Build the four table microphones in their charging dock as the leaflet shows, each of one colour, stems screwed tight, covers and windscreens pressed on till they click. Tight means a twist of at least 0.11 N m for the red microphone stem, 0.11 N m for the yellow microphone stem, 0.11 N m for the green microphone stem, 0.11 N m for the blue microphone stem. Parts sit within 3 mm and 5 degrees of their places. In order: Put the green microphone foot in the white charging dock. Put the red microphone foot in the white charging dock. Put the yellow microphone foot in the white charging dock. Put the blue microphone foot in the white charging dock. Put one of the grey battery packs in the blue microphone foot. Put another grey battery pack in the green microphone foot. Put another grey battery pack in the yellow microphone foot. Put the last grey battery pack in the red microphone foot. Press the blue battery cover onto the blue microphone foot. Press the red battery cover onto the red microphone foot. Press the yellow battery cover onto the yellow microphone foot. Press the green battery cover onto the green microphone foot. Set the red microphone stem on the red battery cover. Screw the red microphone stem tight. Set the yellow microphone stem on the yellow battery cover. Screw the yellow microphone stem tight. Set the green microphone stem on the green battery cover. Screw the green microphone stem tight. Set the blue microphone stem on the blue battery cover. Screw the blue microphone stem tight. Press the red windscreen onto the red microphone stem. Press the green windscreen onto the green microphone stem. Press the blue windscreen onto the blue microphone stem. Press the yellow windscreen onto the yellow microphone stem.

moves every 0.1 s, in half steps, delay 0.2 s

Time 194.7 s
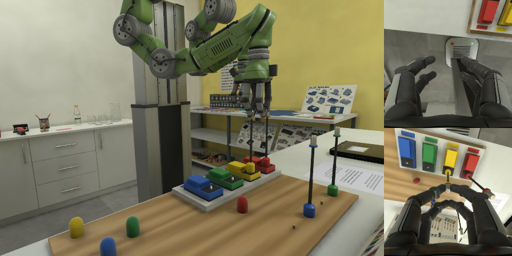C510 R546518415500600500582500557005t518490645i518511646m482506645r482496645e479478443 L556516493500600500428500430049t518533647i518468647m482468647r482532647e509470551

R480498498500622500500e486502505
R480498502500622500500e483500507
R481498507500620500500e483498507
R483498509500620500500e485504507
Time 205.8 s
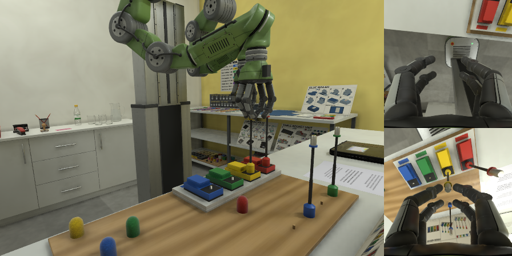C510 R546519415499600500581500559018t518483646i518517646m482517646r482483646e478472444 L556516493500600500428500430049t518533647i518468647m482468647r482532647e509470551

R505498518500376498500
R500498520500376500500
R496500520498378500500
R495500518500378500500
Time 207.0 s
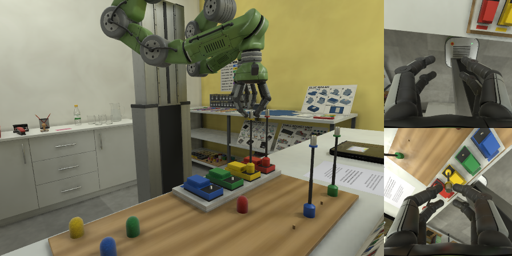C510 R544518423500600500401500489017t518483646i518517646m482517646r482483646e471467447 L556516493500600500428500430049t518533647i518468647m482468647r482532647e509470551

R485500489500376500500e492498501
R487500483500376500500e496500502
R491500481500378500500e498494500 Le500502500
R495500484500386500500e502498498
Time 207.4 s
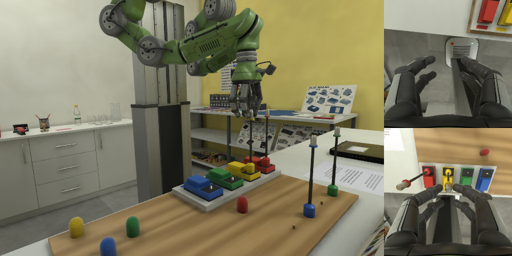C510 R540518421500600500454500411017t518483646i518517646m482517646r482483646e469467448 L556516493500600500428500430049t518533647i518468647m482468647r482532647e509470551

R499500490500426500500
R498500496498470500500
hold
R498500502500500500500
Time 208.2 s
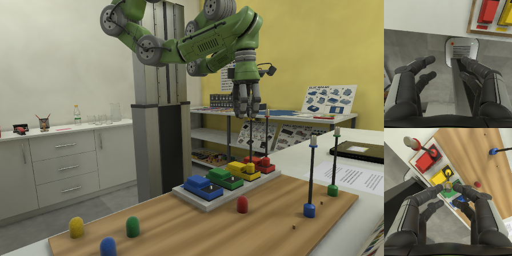C510 R539519418500600500508500400014t518485646i518516646m482515646r482485646e469467448 L556516493500600500428500430049t518533647i518468647m482468647r482532647e509470551

Rt500504500i500495500m500496500r500505500
Rt500499500i500499500m500496500r500505500
Rt500499500i500501500m500496500r500505500
Rm500496500r500505500
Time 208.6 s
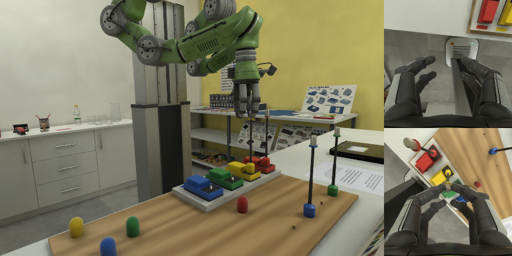C510 R539518418500600500507500400010t518487647i518513647m482510646r482491647e469467448 L556516493500600500428500430049t518533647i518468647m482468647r482532647e509470551

Rm500496500r500505500
Rm500496500r500503500
Rt500505498i500492497m500494497r500506497
Rt500514494i500479491m500482490r500518490
R500500500500502500500t500521489i500469483m500472482r500529481
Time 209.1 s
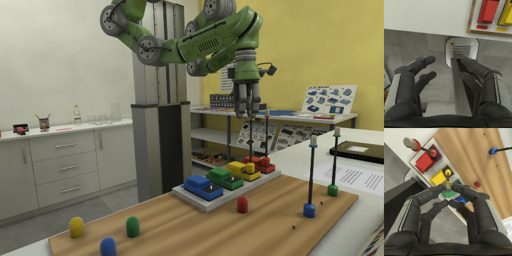C510 R539518418500600500507500400007t518489646i518512646m482506646r482495646e469467448 L556516493500600500428500430049t518533647i518468647m482468647r482532647e509470551

R500500500500504500500t500522489i500468482m500471481r500530480
R498500502500510500500t500521489i500469482
R500498504500526500500
R499498508500544500500
R503498512500576500500
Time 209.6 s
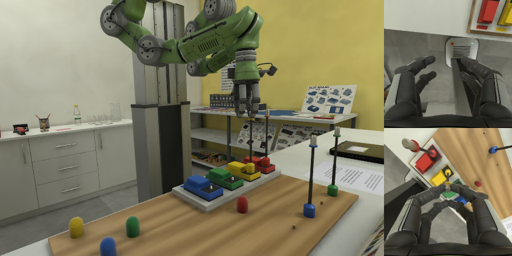C510 R539519418500600500501500400005t518490646i518511646m482506645r482496646e469467448 L556516493500600500428500430049t518533647i518468647m482468647r482532647e509470551

R505500514500602500500
R509500515500616500500
R511498515500620500500
R515500511500622500500
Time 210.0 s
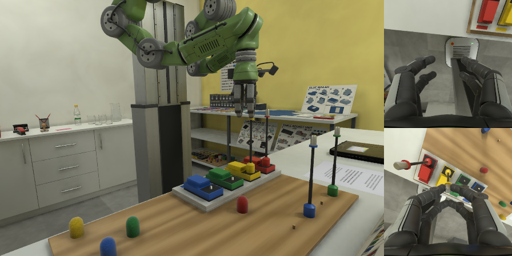C510 R540519421500600500446500416005t518490646i518511646m482506645r482496646e470471447 L556516493500600500428500430049t518533647i518468647m482468647r482532647e509470551

R517500507500622500500
R518500503500620500500
R518500499500620500500
R516500495500622498500
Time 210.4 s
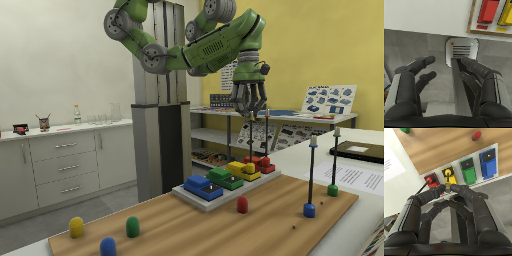C510 R543519423500600500401500486005t518490646i518511646m482506645r482496646e473475446 L556516493500600500428500430049t518533647i518468647m482468647r482532647e509470551

R515498491500622498500
R513500489500620500500e519512493
R511500485500620500500e517502493
R507500484500620500500e513500493
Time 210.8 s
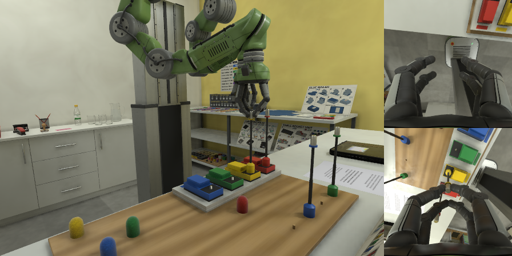C510 R547519422500600500425500566005t518490646i518511646m482506645r482496646e478479445 L556516493500600500428500430049t518533647i518468647m482468647r482532647e509470551

R503500482500620500500e510502495
R499500482500620500500e504500494
R495500482500620498500e500498496
R493500481500622498500e498500498
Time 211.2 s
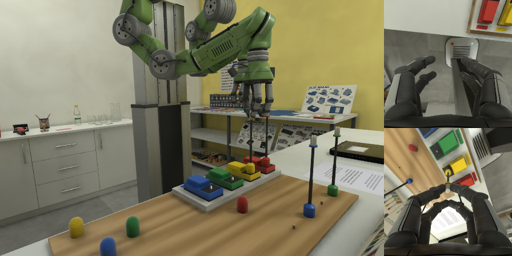C510 R548519418499600500500500600005t518490646i518511646m482506645r482496646e480479444 L556516493500600500428500430049t518533647i518468647m482468647r482532647e509471551

R489500485500622500500e496502498
R485500487500620500500e492502499
R483500491500620500500e488500503
R480500495500622500500e486502503
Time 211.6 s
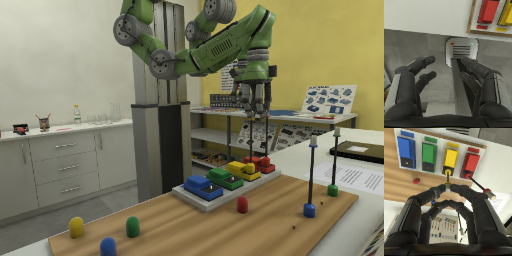C510 R546519415500600500582500557005t518490646i518511646m482506645r482496646e479479443 L556516493500600500428500430049t518533647i518468647m482468647r482532647e509471551

R480500498500622500500e486502505
R482500503500620500500e483502507
R481500507500620500500e481498507
R483500509500620500500e483504507
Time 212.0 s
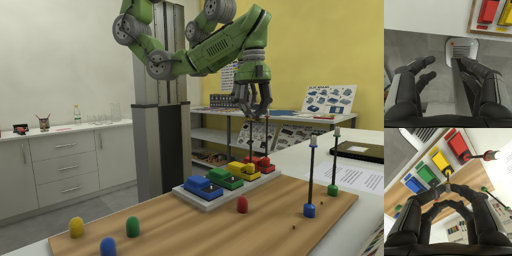C510 R543519414500600500599500484005t518490646i518511646m482506645r482496646e476479444 L556516493500600500428500430049t518533647i518468647m482468647r482532647e509470551

R485500513500620500500e487510507
R489500515500620500500 Le500496500
R493500516500614500500
R497500512500574500500
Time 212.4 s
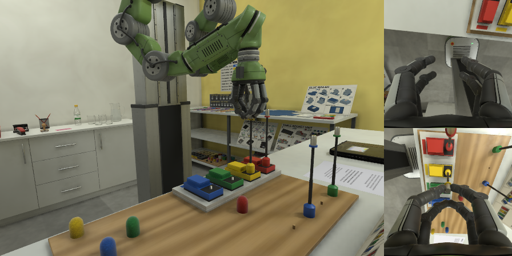C510 R540519416500600500553500415005t518490646i518511646m482506645r482496646e473481446 L556516493500600500428500430049t518533647i518468647m482468647r482532647e509470551

hold
hold
R498500500
hold
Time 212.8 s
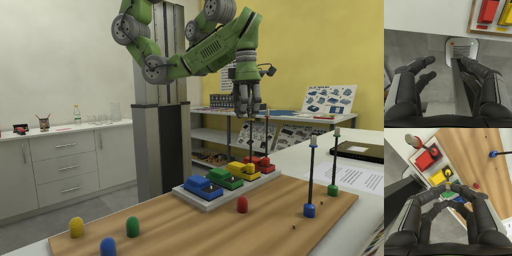C510 R540519418500600500513500401005t518490646i518511646m482506645r482496646e473483446 L556516493500600500428500430049t518533647i518468647m482468647r482532647e509470551

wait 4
Rt500511495i500484493m500485493r500516492
R498500500500494500500t500499500i500499500m500499500r500501500
R498500498500480500500i500501500m500501500r500499500
R500502496500464500500t500498500i500501500m500501500r500499500
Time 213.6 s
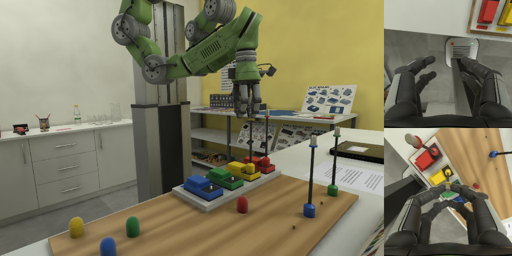C510 R539519418500600500516500401008t518488646i518512647m482507646r482495646e473482446 L556516493500600500428500430049t518533647i518468647m482468647r482532647e509470551

R505502492500442500500i500501499m500501499r500499499
R509500493500420500500t500497499i500502499m500502499r500498499
R511498493500402500500t500491500i500508500m500511500r500487500
R512498495500390500500t500486501i500513501m500516501r500482501
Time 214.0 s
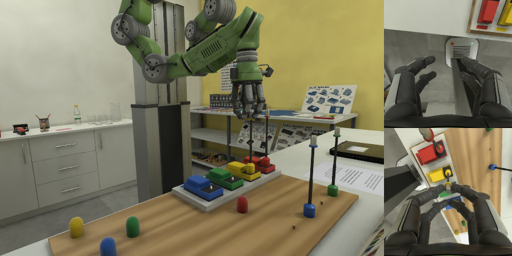C510 R541519417500600500558500419013t518486645i518515646m482509645r482493646e474481445 L556516493500600500428500430049t518533647i518468647m482468647r482532647e509470551

R512500499500386500500t500490501i500510501m500515501r500483501
R512500503500386500500i500506500
R510498505500386500500
R506498506500386498500m500502500e498476502 Le500502500
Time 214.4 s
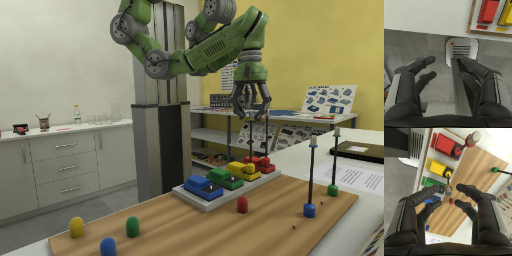C510 R543519416499600500597501476035t518474646i518525647m482524646r482476647e475477445 L556516493500600500428500430049t518533647i518468647m482468647r482532647e509470551

R503500508500386498500
R501500508500386500500
R498500506500384500500
R496498506500384500500
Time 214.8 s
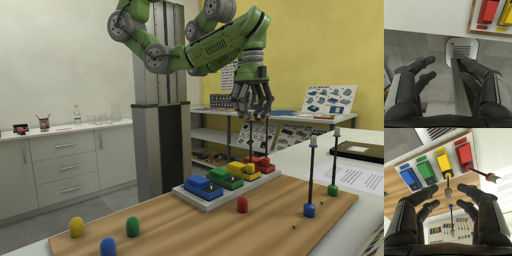C510 R544519418499600500578500563035t518474646i518526647m482526646r482474647e475473445 L556516493500600500428500430049t518533647i518468647m482468647r482532647e509470551

R494498504500386500500
R494500502498386500500
R492500497500386500500
R492500495500386500500
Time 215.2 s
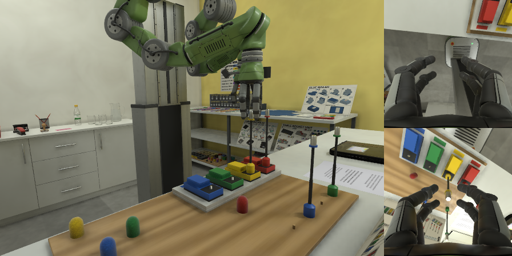C510 R543519418500600500507500600035t518474646i518526647m482526646r482474647e473470446 L556516493500600500428500430049t518533647i518468647m482468647r482532647e509470551

R494500494500386500500
R497500492500386500500e498496500
R501498490500386500500e502500498
R503498490500386500500e506504496
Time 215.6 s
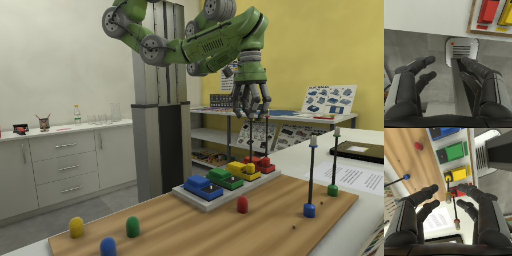C510 R542519417500600500432500573035t518474646i518526647m482526646r482474647e472467446 L556516493500600500428500430049t518533647i518468647m482468647r482532647e509470551

R507498490500386500500
R511500491500386500500e510498495
R515500493500384498500e512496495
R514500495500384500500e515500493
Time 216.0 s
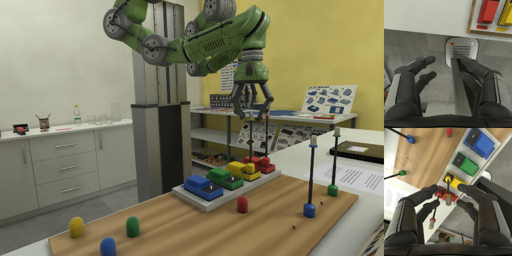C510 R544519415500600500401500511035t518474646i518526647m482526646r482474647e474467445 L556516493500600500428500430049t518533647i518468647m482468647r482532647e509471551

R518500499508386505500e529492488
R520504504515388509500e548488480
R520504505519398515500
R517506507517412519500
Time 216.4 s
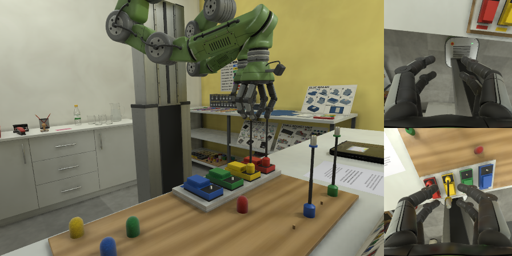C510 R548520415494600506430500429035t518474646i518526647m482526646r482474647e480465443 L556516493500600500428500430049t518533647i518468647m482468647r482532647e509470551

R513504509513434519500
R507506509511456519500
R502520504505478512500
R498538502
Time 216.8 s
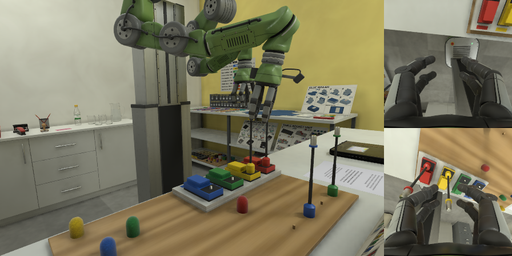C510 R550521417476597509466500406035t518474646i518526647m482526646r482474647e492459439 L556516493500600500428500430049t518533647i518468647m482468647r482532647e509470551

R496564500
R498582500
R498594500
R498598502500500498500
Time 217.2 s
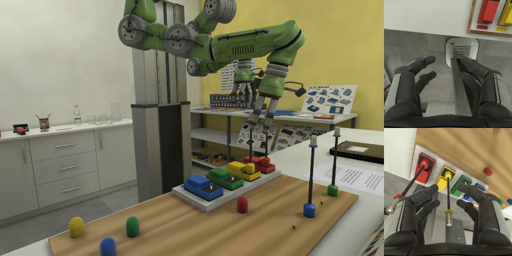C510 R550533416475596509467500406035t518474646i518526647m482526646r482474647e494464438 L556516493500600500428500430049t518533647i518468647m482468647r482532647e509470551

R498594502
R496586502
R494566502
R492548501
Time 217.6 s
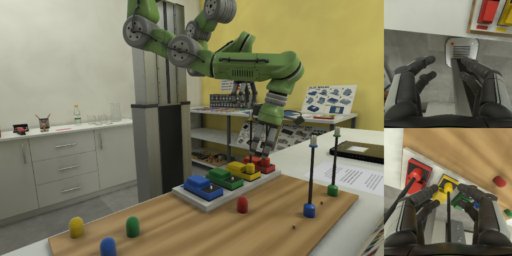C510 R549554417474596509467500406035t518474646i518526647m482526646r482474647e496472437 L556516493500600500428500430049t518533647i518468647m482468647r482532647e509470551

R492532501
R494520502
R498508502
hold
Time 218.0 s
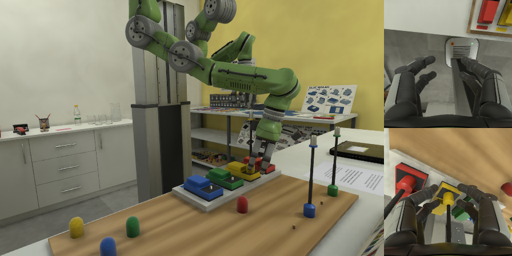C510 R548560417475596509467500406035t518474646i518526647m482526646r482474647e496475437 L556516493500600500428500430049t518533647i518468647m482468647r482532647e509470551

hold
R498500500
Rt500502500i500497500m500498500r500503500
R498498500500502500500t500505500i500495500m500496500r500505500
Rr500505500
R498498500t500505500i500495500m500496500r500505500
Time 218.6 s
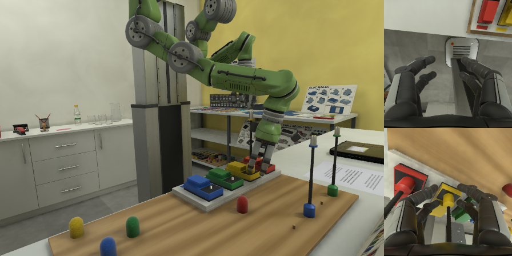C510 R548560417476597509467500406033t518475646i518525647m482525646r482475647e496475437 L556516493500600500428500430049t518533647i518468647m482468647r482532647e509470551

Rt500505500i500495500m500496500r500505500
Ri500495500m500496500r500505500
Rt500505500i500495500m500496500r500505500
Rt500505500i500495500m500501500r500501500
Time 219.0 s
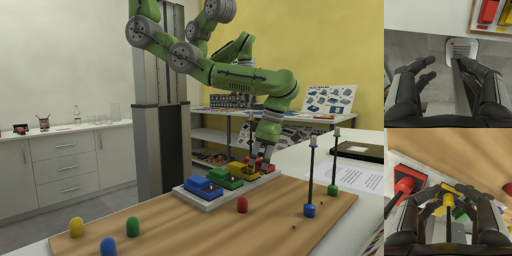C510 R548560417476597509466500406021t518482646i518519647m482520646r482481647e495475437 L556516493500600500428500430049t518533647i518468647m482468647r482532647e509470551

Ri500495500m500501500
Rt500505500i500495500r500500499
Rt500504500i500495500
Rt500504500i500495500
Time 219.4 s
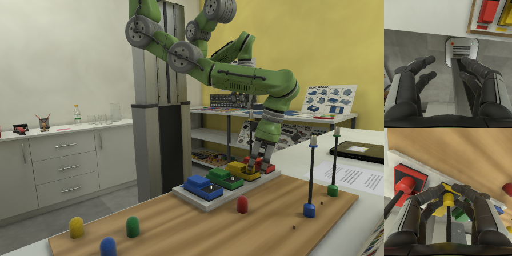C510 R548560417476597509466500406010t518487646i518513647m482521647r482481647e495475437 L556516493500600500428500430049t518533647i518468647m482468647r482532647e509470551

Rt500505500i500495500
Ri500495500
Rt500501500i500499500m500499500r500501500
Rt500505497i500491495m500490497r500510497
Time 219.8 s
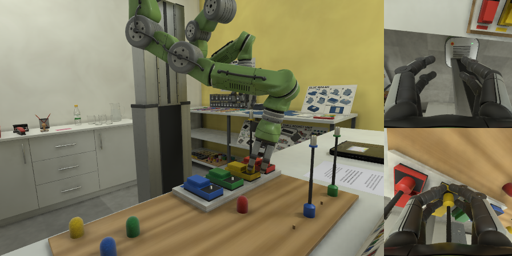C510 R548560417476597509466500406000t518493646i518508647m482521647r482481647e495475437 L556516493500600500428500430049t518533647i518468647m482468647r482532647e509470551

Rt500513492i500480488m500478491r500522491
Rt500521488i500470480m500467484r500533483
R498498500500504500500t500521487i500469479m500467482r500534481
R498498498500520500500i500470480r500533482
R496498494500536500500
R495498492500544500500
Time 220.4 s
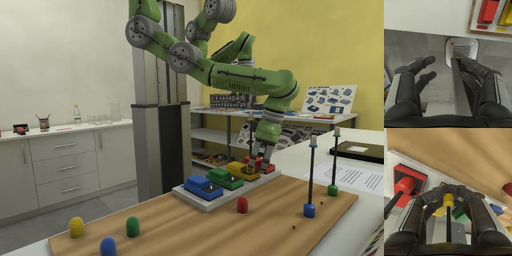C510 R548560417476597509464500407000t518495645i518505645m482518646r482484646e495475437 L556516493500600500428500430049t518533647i518468647m482468647r482532647e509470551

R494498494500544500500
R494498496500534500500m500468483
R496498498500524500500
R496498498500518500500
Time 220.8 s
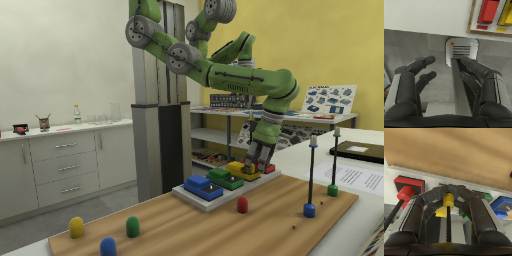C510 R548560416480597516438500422000t518495645i518505645m482518646r482484646e493476436 L556516493500600500428500430049t518533647i518468647m482468647r482532647e509470551

R496498498500516500500
R496498498500514500500
R496498498500516500500
R494498498500528500500
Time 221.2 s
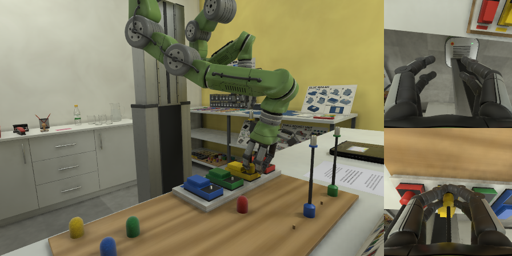C510 R547560415482597519428500430000t518495645i518505645m482518646r482483646e492477436 L556516493500600500428500430049t518533647i518468647m482468647r482532647e509470551

R492498495500538500500
R494498498500530500500
R496498500500518500500
R498498500500510500500
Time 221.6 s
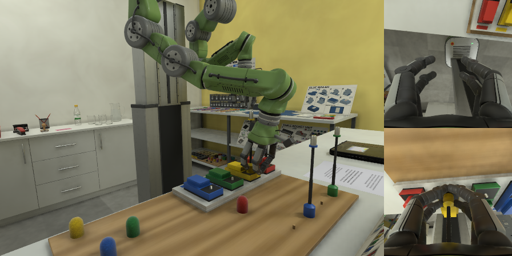C510 R546560414486597522416500446000t518495645i518505645m482518645r482483646e490478436 L556516493500600500428500430049t518533647i518468647m482468647r482532647e509470551

R500500502500496500500
hold
hold
hold
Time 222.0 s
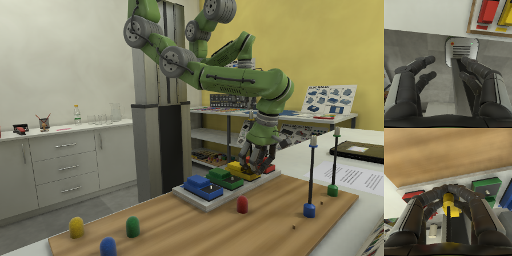C510 R546560414487597522415500448000t518495645i518505645m482518645r482484646e490478436 L556516493500600500428500430049t518533647i518468647m482468647r482532647e509470551

hold
R498498500500508500500
R496498500500516500500
R494498500500522500500
R494498500500524500500
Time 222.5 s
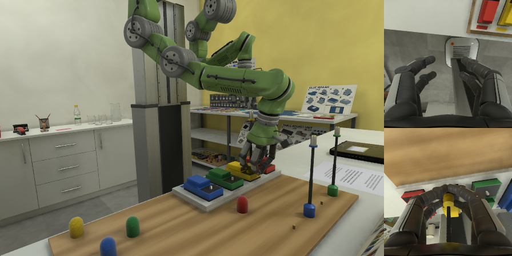C510 R546560414488597523412500452000t518495645i518505645m482518645r482484646e489478436 L556516493500600500428500430049t518533647i518468647m482468647r482532647e509470551

R494498500500526500500
R494498500500526500500
R494498500500526500500
R494498500500526500500
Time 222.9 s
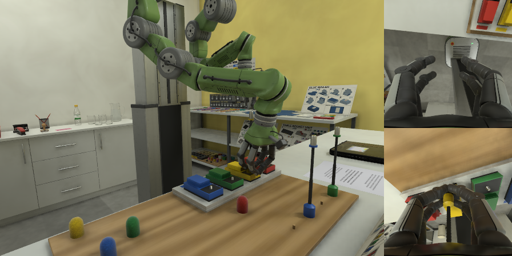C510 R546560414491597525406500466000t518495645i518505645m482518645r482484646e487479436 L556516493500600500428500430049t518533647i518468647m482468647r482532647e509470551

R494498500500528500500
R494498500500528500500
R494498500500526500500
R494498500500524500500
